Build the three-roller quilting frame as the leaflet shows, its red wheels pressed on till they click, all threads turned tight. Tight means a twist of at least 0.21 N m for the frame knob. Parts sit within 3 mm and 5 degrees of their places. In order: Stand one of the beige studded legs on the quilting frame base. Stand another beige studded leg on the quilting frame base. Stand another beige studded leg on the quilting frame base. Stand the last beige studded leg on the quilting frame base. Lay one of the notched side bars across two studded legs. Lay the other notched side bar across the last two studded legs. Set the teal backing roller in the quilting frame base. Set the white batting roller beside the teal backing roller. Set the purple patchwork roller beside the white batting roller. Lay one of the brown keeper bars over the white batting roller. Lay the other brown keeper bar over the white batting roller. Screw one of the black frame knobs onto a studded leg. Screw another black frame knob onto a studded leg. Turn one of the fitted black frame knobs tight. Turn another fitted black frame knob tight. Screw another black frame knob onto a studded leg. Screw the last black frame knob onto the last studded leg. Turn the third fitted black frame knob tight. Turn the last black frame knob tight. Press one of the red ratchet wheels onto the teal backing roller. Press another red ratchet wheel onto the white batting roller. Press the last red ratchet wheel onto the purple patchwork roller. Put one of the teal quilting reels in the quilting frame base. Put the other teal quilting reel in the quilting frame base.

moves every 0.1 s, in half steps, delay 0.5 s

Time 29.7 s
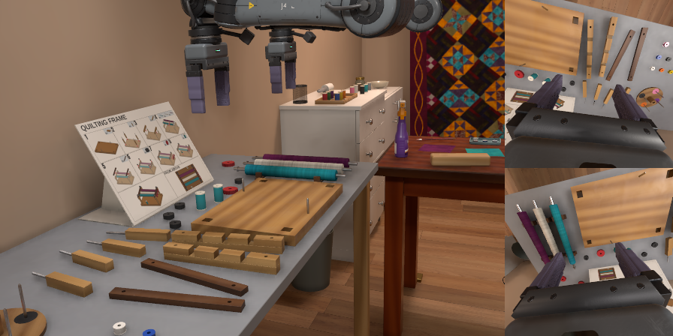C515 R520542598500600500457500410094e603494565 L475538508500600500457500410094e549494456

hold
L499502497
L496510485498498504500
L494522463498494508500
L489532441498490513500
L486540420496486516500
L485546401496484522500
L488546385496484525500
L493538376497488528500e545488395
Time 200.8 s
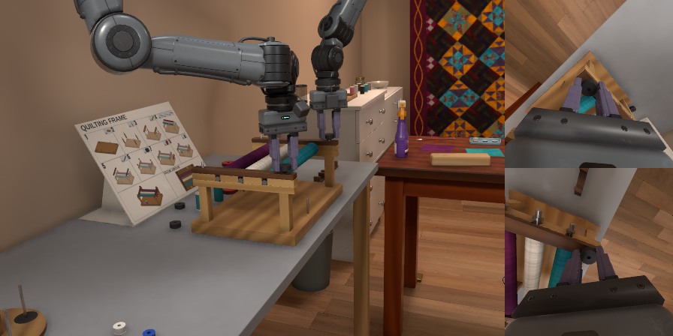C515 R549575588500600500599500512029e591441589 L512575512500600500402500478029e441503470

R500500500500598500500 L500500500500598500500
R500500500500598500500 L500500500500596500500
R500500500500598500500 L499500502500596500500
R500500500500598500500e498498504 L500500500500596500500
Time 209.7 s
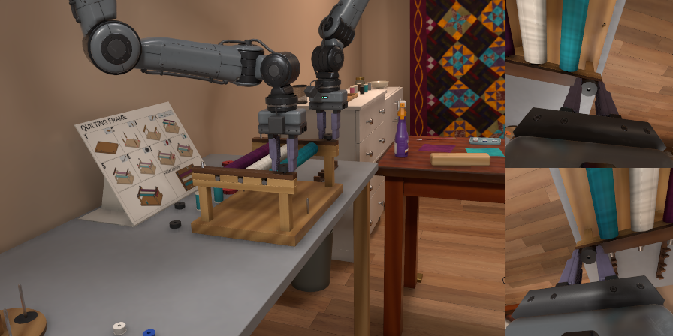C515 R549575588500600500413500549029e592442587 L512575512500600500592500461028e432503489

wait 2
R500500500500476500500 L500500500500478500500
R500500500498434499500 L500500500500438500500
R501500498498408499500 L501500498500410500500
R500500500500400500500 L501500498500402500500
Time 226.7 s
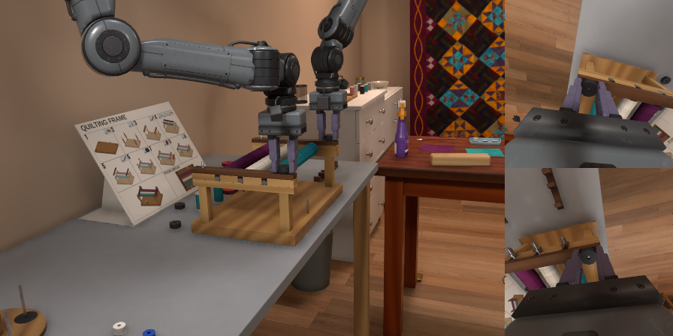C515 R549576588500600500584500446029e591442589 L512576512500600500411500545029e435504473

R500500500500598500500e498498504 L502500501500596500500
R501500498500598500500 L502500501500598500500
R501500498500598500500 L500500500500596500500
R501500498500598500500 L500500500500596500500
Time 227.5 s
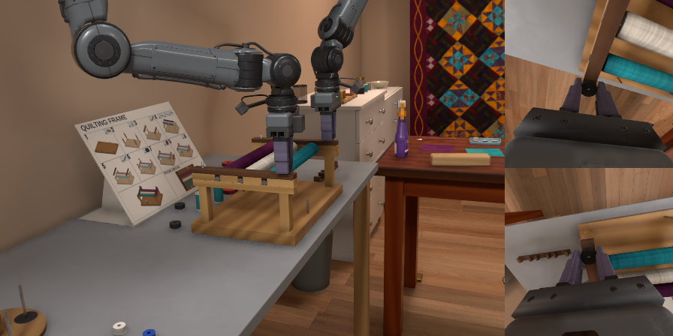C515 R549576588500600500451500413029e591442588 L512576512499600500540501592029e430505479

R501500498500598500500 L502502501498596499500e509496522
R501500498500590500500 L500500500500590500500
R501500498500556500500 L501500498500554500500
hold
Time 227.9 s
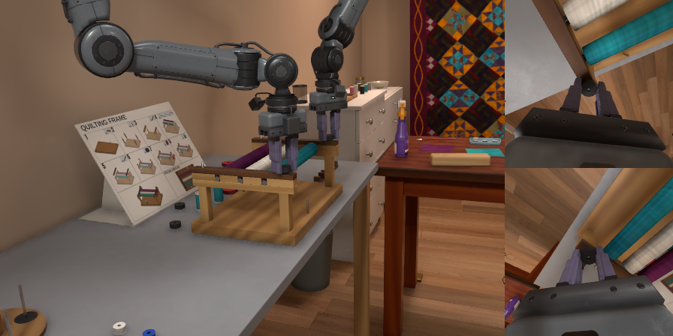C515 R549576588500600500405500470029e592443588 L512576512499600500592501539029e430504483

L500500500500502500500
hold
R500500500500500500511 L500500500500500500510
hold
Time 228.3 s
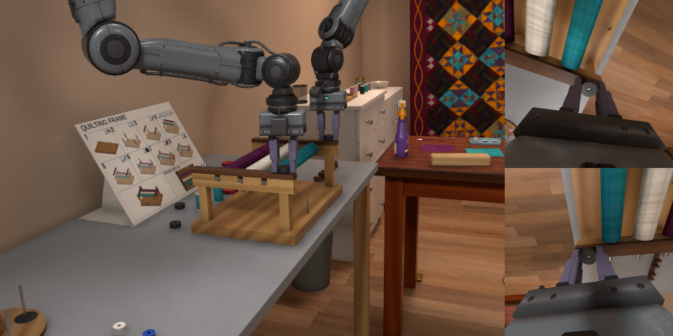C515 R549576588500600500409500541029e592443587 L512576512499600500595501468029e432503489

hold
hold
hold
hold
R500500500500494500500 L500500500500492500500
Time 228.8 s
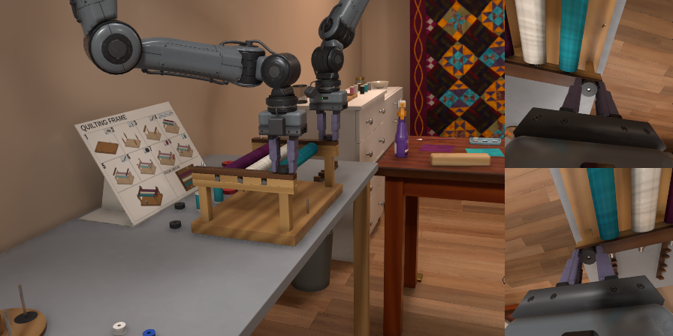C515 R549576588500600500413500549029e592443587 L512576512499600500592501460029e432503490

R500500500500456500500 L500500500500456500500
R500500500500418500500 L501500498500418500500
R500500500500402500500 L501502498500402500500
R500500500500398500500 L500502500501398498500
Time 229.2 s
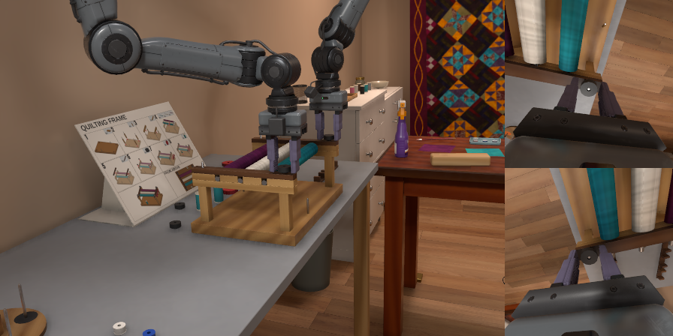C515 R549576588500600500413500549040e592443587 L512576512499600500592501460039e432503490

R500500500500398500500 L499500502503398499500
R500500500500398500500 L498500499500400500500
R502500501501398498500 L501498498500400500500
R502500501501398498500 L500500500500400500500
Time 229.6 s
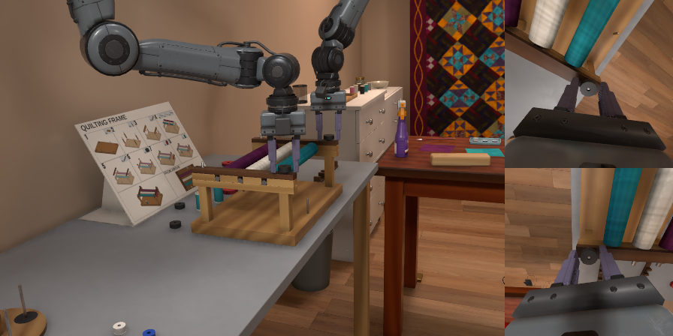C515 R549576588500600500400500509040e592443587 L512576512499600500600501502039e432504486

R500500500498398499500 L500500500502400501500
R500500500500398500500 L500500500502400501500
R500500500500398500500 L502500501500398500500
R498500499500398500500 L500500500500398500500
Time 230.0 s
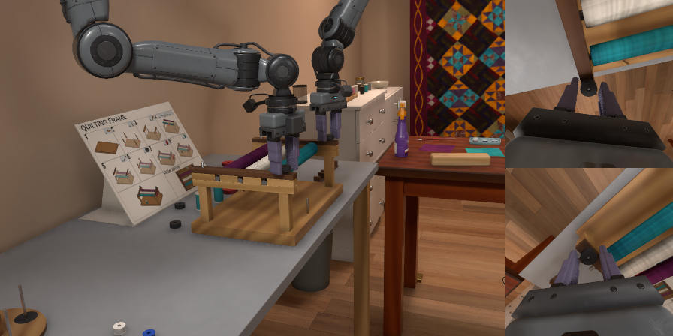C515 R549576588499600500424499435040e592442588 L512576512500600499569501572039e430505481

R500500500500398500500 L500500500502400501500
R500500500500400500500 L500500500502400501500
R500500500500400500500 L502500501500400500500
R500500500500406500500 L500500500500408500500e527496487
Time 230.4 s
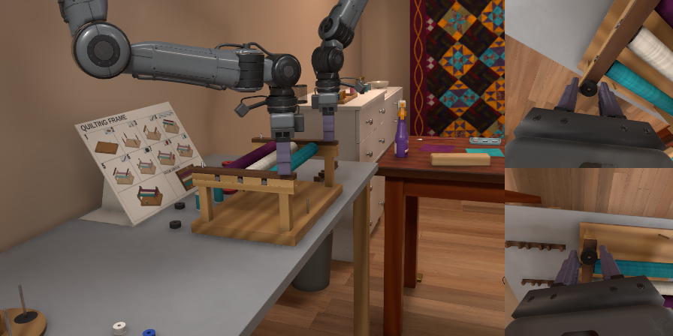C515 R549576588500600500492500400040e591442588 L512576512500600500497500600039e430505478

R502500501501440498500 L500500500500442500500
hold
hold
hold
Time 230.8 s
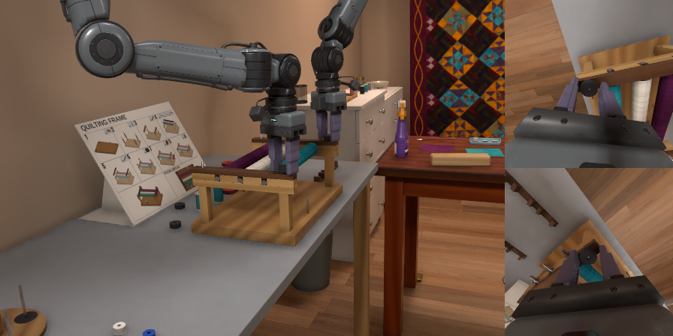C515 R549576588500600499564500423040e591442589 L512576512500600500427500569039e433505475

R500500500500500500461 L500500500500500500461
hold
hold
hold
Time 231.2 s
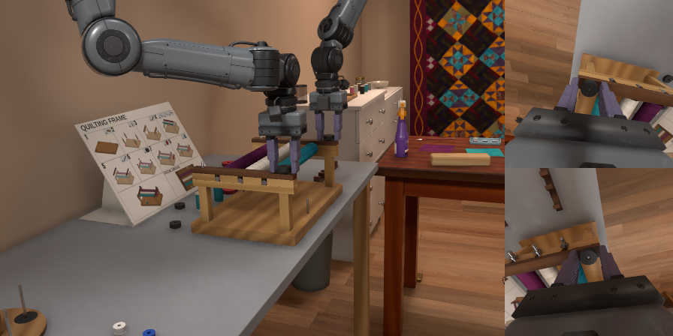C515 R549576588501600500587499451040e591442589 L512576512500600500408501539039e436504472

hold
hold
R500500500500508500500 L500500500502508501500
R500500500500544500500 L500500500502544501500
R500500500500582500500 L500500500500582500500
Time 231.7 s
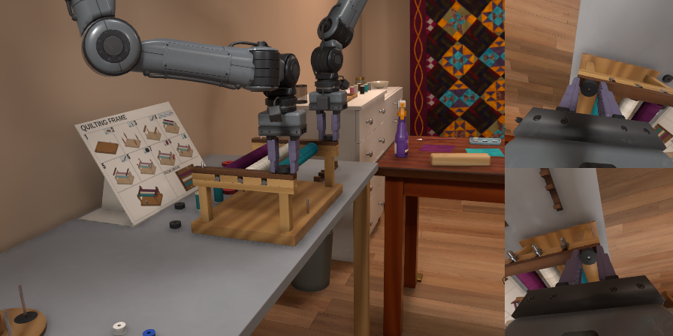C515 R549576588501600500587499451029e591442589 L512576512500600500408500539029e436504472

R500500500502598501500 L499500502500598500500
R500500500502602501500 L500500500500602500500
R500500500500602500500 L500500500500602500500
R500500500500602500500 L500500500500602500500
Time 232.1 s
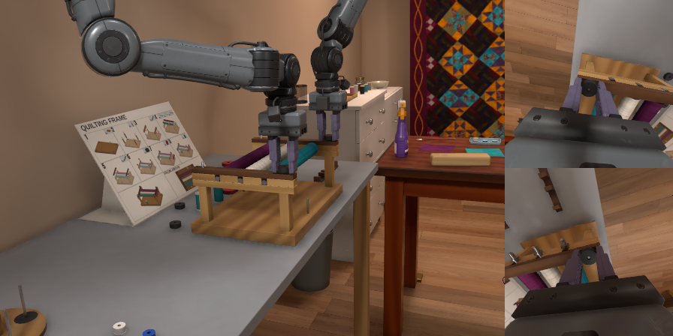C515 R549576588501600500584499445029e591442589 L512576512500600500411500546029e436504473

R500500500502602501500 L500500500500600500500
R500500500502602501500 L500500500500600500500
R500500500500602500500e498498504 L502500501500600500500
R500500500500602500500 L502500501500600500500
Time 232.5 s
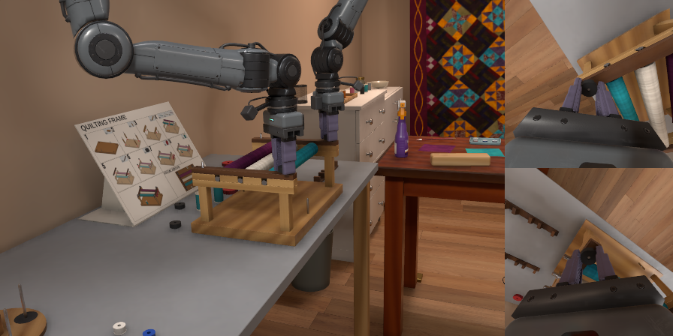C515 R549576588501600500524499403029e591442588 L512576512500600500467500594029e432505475

R500500500500602500500 L500500500500602500500
R500500500500602500500 L500500500498602499500
R502500501500602500500 L500500500498600499500
R502500501500602500500 L500500500500600500500
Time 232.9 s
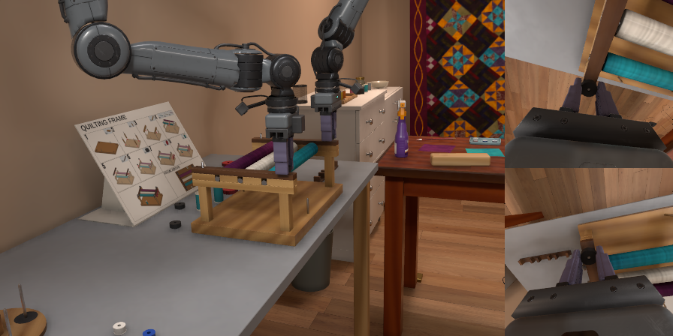C515 R549576588500600500448500414029e592443588 L512576512499600500543500590029e430505479

R500500500500602500500 L500500500500600500500
R500500500501594498500 L500500500498594499500
R500500500501558498500 L500500500498558499500
hold
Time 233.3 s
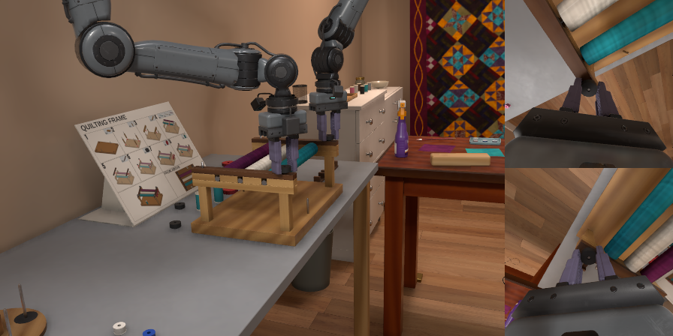C515 R549576588500600499403500476029e592443588 L512576512499600500594501533029e430504483

R501500498500502500500 L501500498500502500500
hold
hold
R500500500500500500511 L500500500500500500510
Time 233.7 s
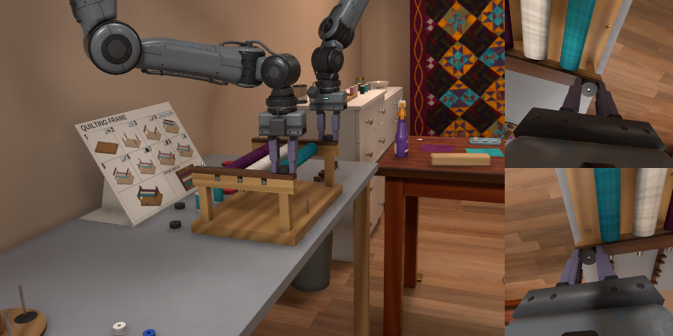C515 R549576588500600500411500546029e592443587 L512576512499600500593501463029e432503490

hold
hold
hold
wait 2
R500500500500494500500 L500500500500492500500
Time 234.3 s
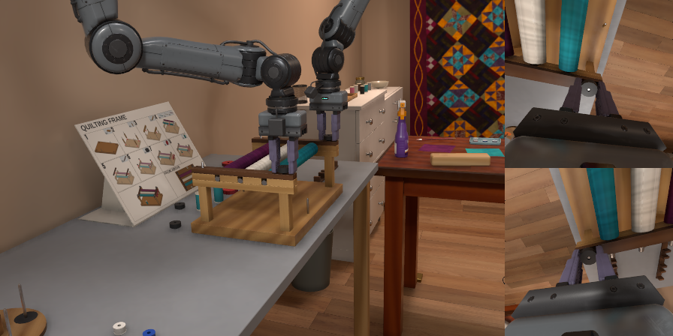C515 R549576588499600500413499549029e592443587 L512576512499600501592501460029e433503491

R500500500500458500500 L500500500500456500500
R500500500501418498500 L500500500500418500500
R500500500501400498500 L501500498500402500500
R500500500500398500500 L500500500501398498500
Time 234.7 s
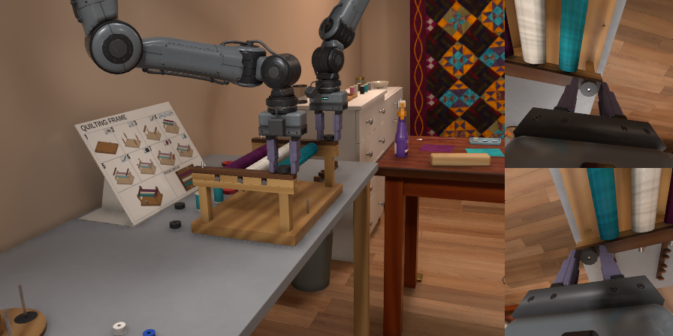C515 R549576588499600500413499549040e592443587 L512576512499600500592501460039e433503491

R500500500500398500500 L502500501503398499500
R500500500500398500500 L500500500502400501500
R501500498498398499500 L500498500500400500500
R502500501501398498500 L500500500500400500500
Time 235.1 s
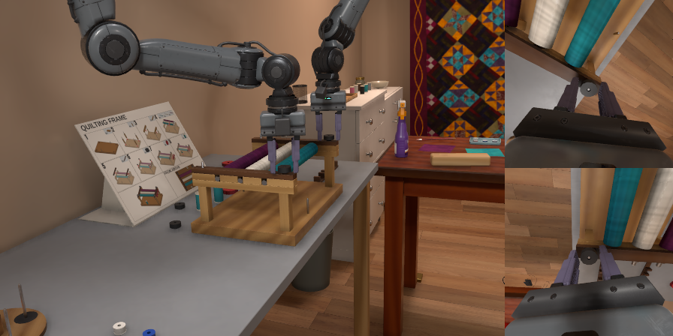C515 R549576588500600500400500508040e592443587 L512576512499600500600501502039e432504487

R500500500500400500500 L500502500500400500500
R500500500500400500500 L501500498502400501500
R500500500500398500500 L500500500502400501500
R500500500500398500500 L499500502500398500500
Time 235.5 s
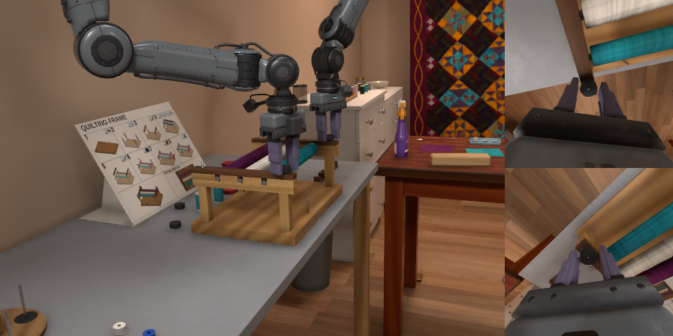C515 R549576588499600500424499435040e592443588 L512576512499600500569501572039e430505482

R500500500500398500500 L500500500500398500500e517498484
R500500500501398498500 L502500501502400501500
R500500500501398498500 L502500501502400501500
R499500502500406500500 L500500500500408500500
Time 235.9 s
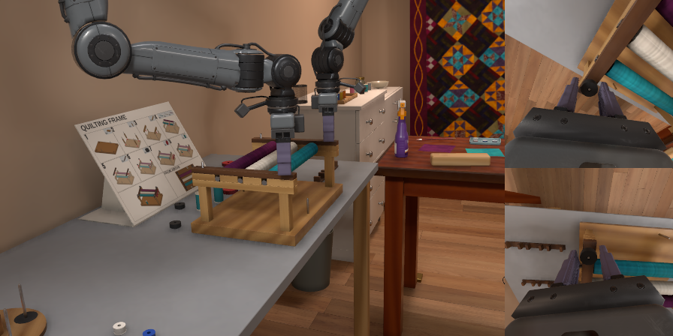C515 R549576588500600500491500400040e591442588 L512576512499600500498500600039e430505478

R503500499500442500500 L498500499500444500500
L500500500502482501500
R499500502500498500500
hold
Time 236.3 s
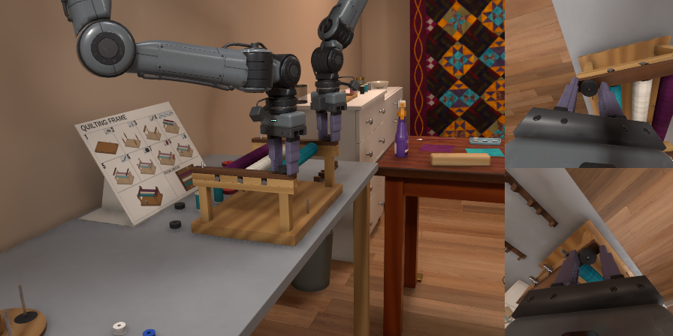C515 R549576588500600500565500424040e591442589 L512576512500600500427500569039e433504474

hold
R498500499500500500461 L500500500500500500461
hold
R500500500
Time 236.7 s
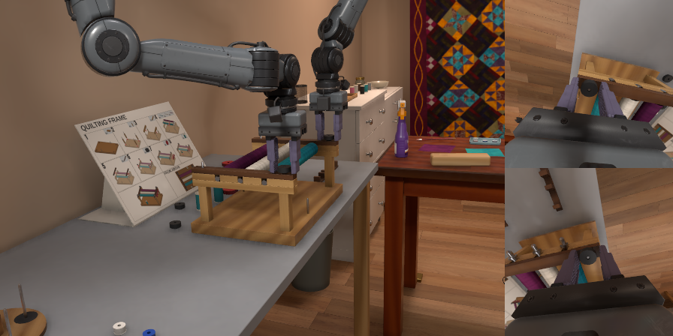C515 R549576588500600500587500451040e591442589 L512576512500600500408500539039e436504473

hold
hold
hold
R500500500500508500500 L500500500500508500500
R500500500500542500500 L500500500500542500500
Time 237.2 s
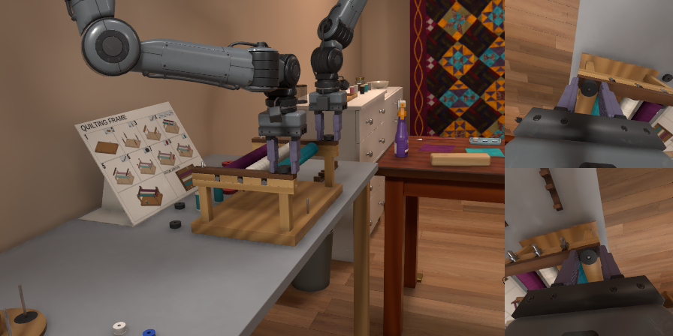C515 R549576588500600500587500451040e591442589 L512576512500600500408500539032e436504473

R500500500500578500500 L500500500500580500500
R500500500500596500500 L500500500498596499500
R500500500500598500500 L500500500498598499500
R500500500500598500500 L500500500500598500500
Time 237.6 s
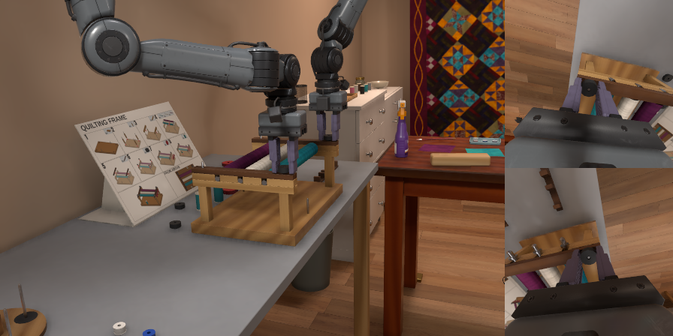C515 R549576588500600500587500451029e591442589 L512576512500600500408500540029e436504473

R501500498502598501500 L500500500500598500500
R501500498502600501500 L500500500500598500500
R500500500500600500500 L500500500500598500500
R502500501500598500500 L500500500500598500500
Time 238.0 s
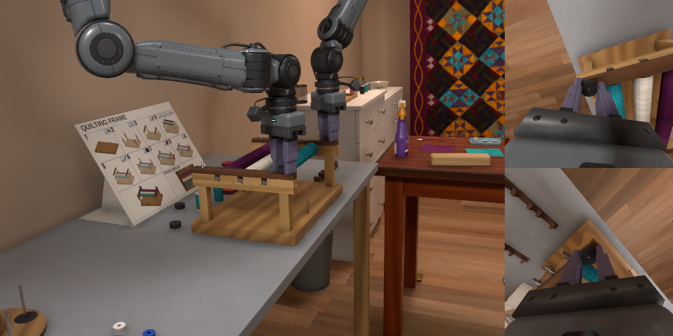C515 R549576588500600500544499410029e591443588 L512576512500600500447500585029e433504475

R500500500500600500500e498498504 L500500500500598500500
R500500500500600500500 L500500500500598500500
R500500500500592500500 L500500500500598500500
R500500500500558500500 L500500500500598500500
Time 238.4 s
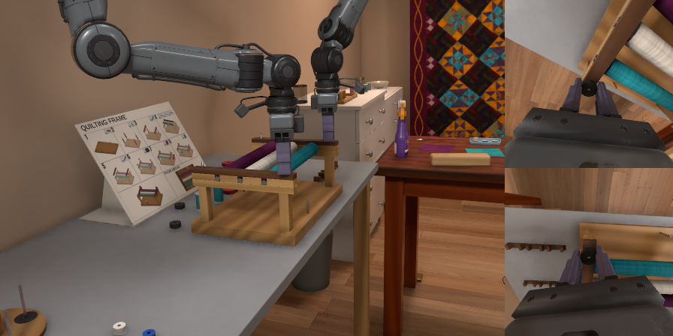C515 R549576588500600500470500404029e591443588 L512576512500600500521500598029e430505478

L500500500500592500500e506498519
L500500500500560500500
R500500500502504501500
hold
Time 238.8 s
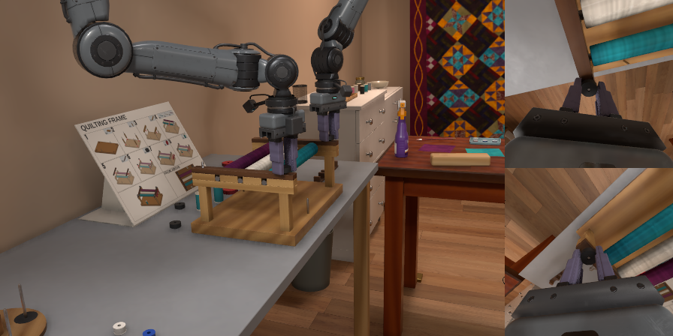C515 R549576588500600500413500450027e591443588 L512576512500600500582500557029e430504481

hold
R500500500500528500500 L500500500500526500500
R500500500500548500500 L500500500500546500500
R500500500500536500500 L500500500500534500500
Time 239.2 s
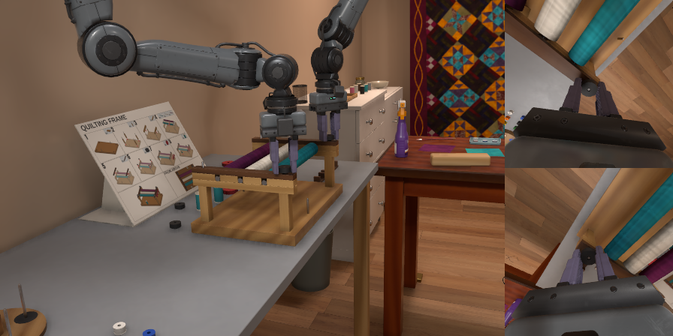C515 R549576588500600500407500464027e592443588 L512576512500600500600500507029e431504485

hold
L500500500
hold
R500500500500504500521 L500500500500502500521
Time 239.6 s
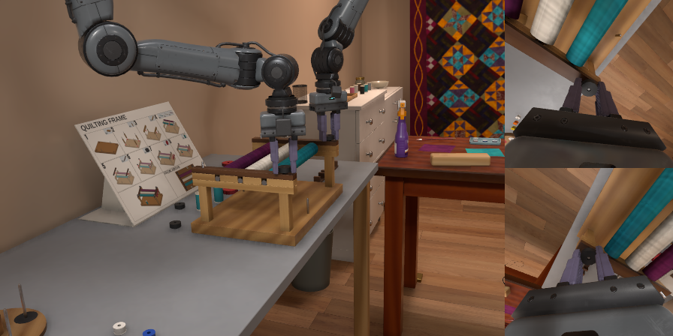C515 R549576588500600500403500477027e592443588 L512576512500600500600500494028e431504486

hold
hold
hold
hold
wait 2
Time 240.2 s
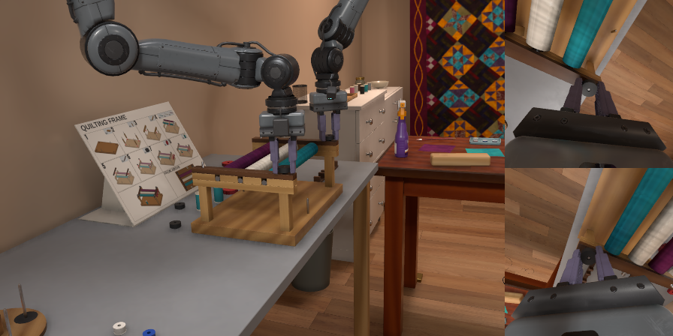C515 R549576588500600500401500486027e592443587 L512576512500600500599500485027e431504488

hold
R498478499500496500500 L498478499
R489458499500488500497 L490456497
R460462496500482500500 L462460492
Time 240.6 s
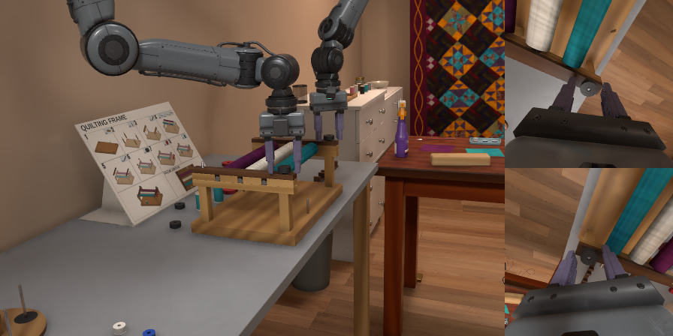C515 R549576588500600500401500487048e592443587 L512576512500600500599500484048e431504488

R425480489499478502500 L428474484
R404498486500478500500 L404490477
R402506487500480500500 L400500477
R399508488500480500500 L399502479
R399508488500478500500 L399502479
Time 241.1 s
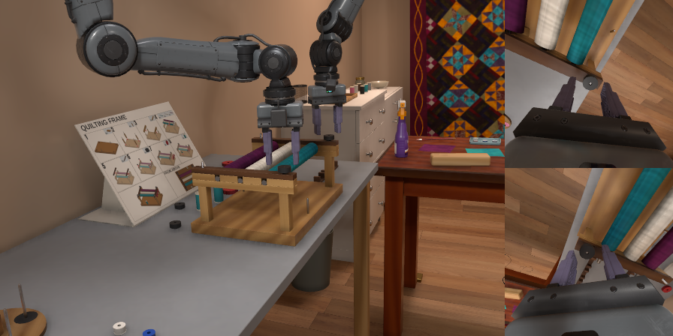C515 R547570588500600500402500481048e592439589 L511570511500600500599500484048e431504484

R399506488500478500500 L400504477
R401504489501478498500 L402504478
R401504489501476498500e423574506 L401504480
R400504486500476500500 L401504480
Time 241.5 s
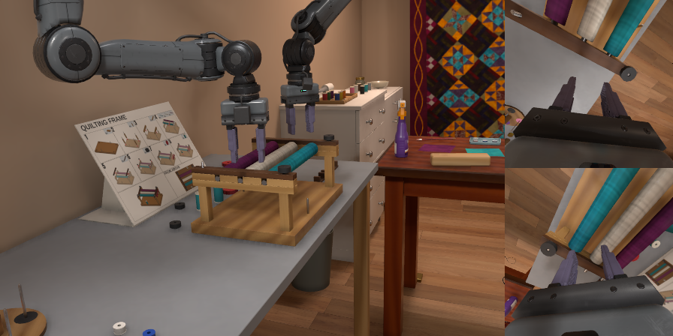C515 R526570585499600500406499466045e589450588 L490568507500600500599500484048e417505471

R402508487500476500500 L402502478e413458472
R402516485498476499500 L400502477e408450479
R404528486498476499500 L400504477e402440494
R407536489500476500500 L401504480e403430497
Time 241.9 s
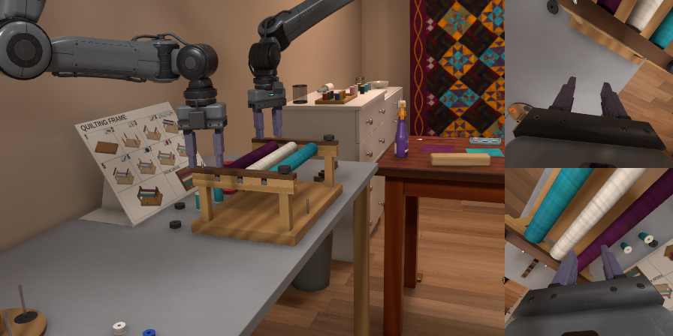C515 R504571583500600500414500450045e576469587 L468568503500600500599500484048e399502462

R416548489500476500500 L402502478e415424487
R420556489500478500500 L401502475
R425562489502480501500 L402502478
R429568489502480501500 L402502478
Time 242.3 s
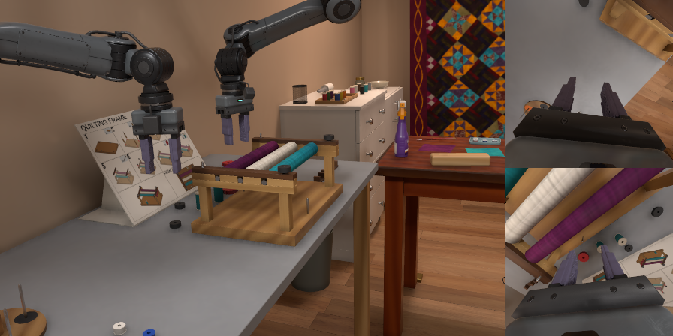C515 R482574581500600499425499434045e557483588 L445569499500600500599500484048e379493457

R435572492500480500500 L403502479
R436570493500480500500 L402502478
R445562493502482501500 L401502480
R454552493501484503500 L402502478
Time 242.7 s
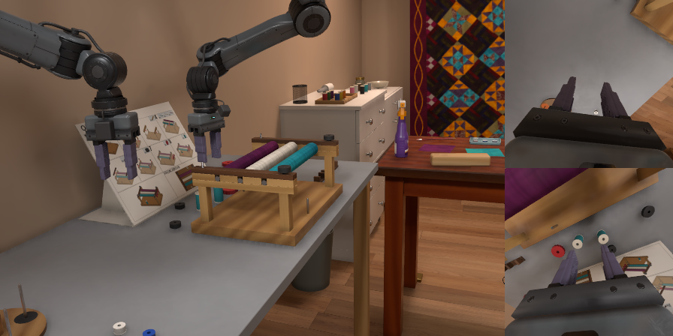C515 R463585579500600499437500422045e537491587 L423570494499600500599501484048e359476455

R469538496499488502500 L402502478
R481522497500494500500 L402502478
R492512498 L402502478
L402504478
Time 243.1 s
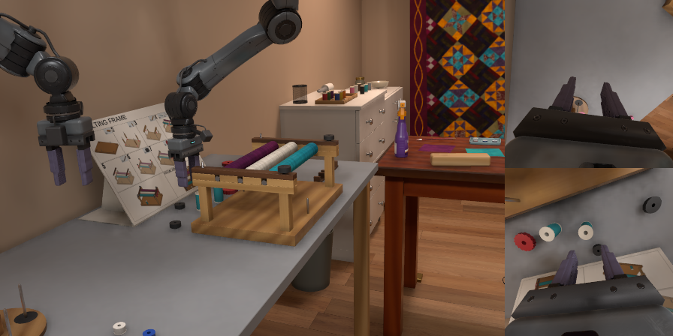C515 R448601578501600500450500413045e518494584 L401570490500600500599500484048e351460447

L402504478
L405502480
L417500483
L434500485
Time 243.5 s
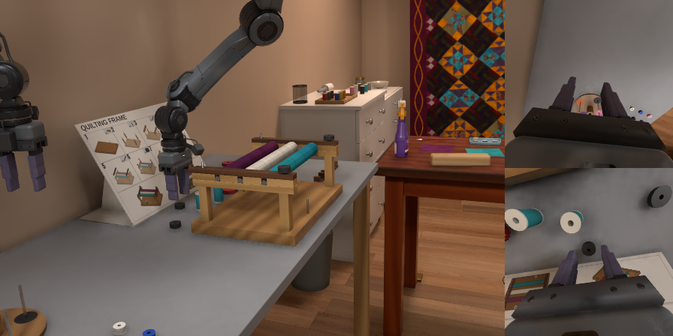C515 R442609577500600500457500410045e505495580 L378570486500600500599500484048e348448440

L452502489
L470502494
L486500497
L496500498
